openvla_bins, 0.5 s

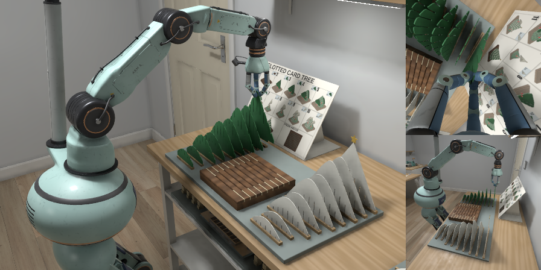R 208 -160 1639, 5 90 44, 86 -26 44, 0, tips 0 -8 146, 5 4 145, -6 4 145. Base. Camera 797, -5 -90 -43

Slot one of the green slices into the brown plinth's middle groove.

162 121 47 128 127 130 44 128 128 128 128 128 128 128 128 128 128 128 128
